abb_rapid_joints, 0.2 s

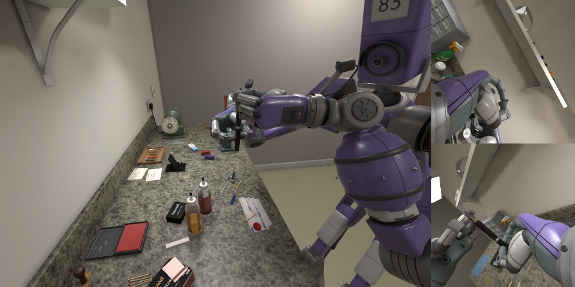R joints 79 33 -30 110 68 -54 80, 555 -4 327, 1 97 -25, 100 0 3, 2, tips 18 34 106, 20 56 108, 7 46 63, -10 44 56. L joints 80 16 -27 122 23 -68 123, 552 -20 425, 39 -92 11, -92 -38 7, 0, tips 20 -37 106, 22 -52 107, 6 -45 63, -11 -44 56. Torso joints 446. Camera 746 354 503, -32 -85 -41, -93 37 -4
T_ROB_R: MoveAbsJ [79.5,33.0,-29.6,109.7,68.3,-54.2,80.0], vmax, fine, tool0;
T_ROB_R: g_MoveTo 1.8;
T_ROB_R: Set_thumb [18.2,34.0,106.2];
T_ROB_R: Set_index [19.7,56.1,107.6];
T_ROB_R: Set_middle [6.5,45.6,62.9];
T_ROB_R: Set_ring [-10.0,43.7,55.7];
T_ROB_L: MoveAbsJ [80.4,16.1,-27.3,122.1,22.8,-67.9,123.0], vmax, fine, tool0;
T_ROB_L: g_MoveTo 0.0;
T_ROB_L: Set_thumb [20.1,-36.6,105.8];
T_ROB_L: Set_index [22.4,-52.5,107.3];
T_ROB_L: Set_middle [6.4,-45.3,62.7];
T_ROB_L: Set_ring [-10.6,-43.7,55.7];
Set_torso [446.2];

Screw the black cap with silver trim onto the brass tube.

T_ROB_R: MoveAbsJ [79.6,33.0,-29.6,110.0,68.1,-54.3,80.3], vmax, fine, tool0;
T_ROB_R: g_MoveTo 0.0;
T_ROB_R: Set_thumb [19.3,41.9,102.4];
T_ROB_R: Set_index [20.6,48.0,102.5];
T_ROB_R: Set_middle [6.6,45.6,63.0];
T_ROB_R: Set_ring [-10.0,43.6,55.8];
T_ROB_L: Set_thumb [21.3,-43.6,102.8];
T_ROB_L: Set_index [20.7,-44.6,101.3];
T_ROB_L: Set_middle [6.3,-45.2,62.0];
T_ROB_L: Set_ring [-10.3,-43.4,55.0];
